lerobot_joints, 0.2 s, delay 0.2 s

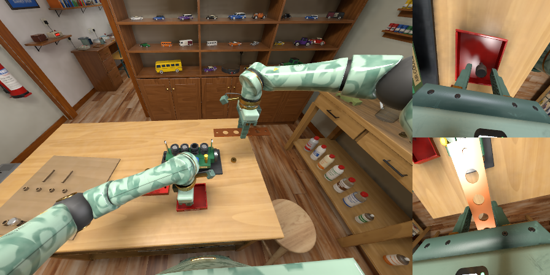R joints 109 30 -115 85 -101 88 -64, 527 -177 208, -1 0 -100, 100 -3 -1, 45. L joints 46 20 -71 110 92 -129 32, 341 48 46, 0 1 -100, -100 3 0, 42. Torso joints 394. Base. Camera 128 -5 592, 69 -5 -72, -7 -100 0
{"right_j1.pos": 108.8, "right_j2.pos": 29.5, "right_j3.pos": -115.3, "right_j4.pos": 84.6, "right_j5.pos": -100.7, "right_j6.pos": 87.6, "right_j7.pos": -64.0, "right_grip.pos": 41, "left_j1.pos": 45.7, "left_j2.pos": 19.6, "left_j3.pos": -70.9, "left_j4.pos": 109.5, "left_j5.pos": 92.3, "left_j6.pos": -128.9, "left_j7.pos": 31.6, "left_grip.pos": 39, "t1.pos": 393.7, "forward.pos": 0.0, "left.pos": 0.0, "turn_left.pos": 0.0}

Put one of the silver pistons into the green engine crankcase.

{"right_j1.pos": 108.8, "right_j2.pos": 29.5, "right_j3.pos": -115.3, "right_j4.pos": 84.6, "right_j5.pos": -100.7, "right_j6.pos": 87.6, "right_j7.pos": -63.9, "right_grip.pos": 32, "left_j1.pos": 51.1, "left_j2.pos": 22.2, "left_j3.pos": -71.9, "left_j4.pos": 114.6, "left_j5.pos": 100.9, "left_j6.pos": -132.0, "left_j7.pos": 37.7, "left_grip.pos": 39, "t1.pos": 393.7, "forward.pos": 0.1, "left.pos": 0.1, "turn_left.pos": 0.0}
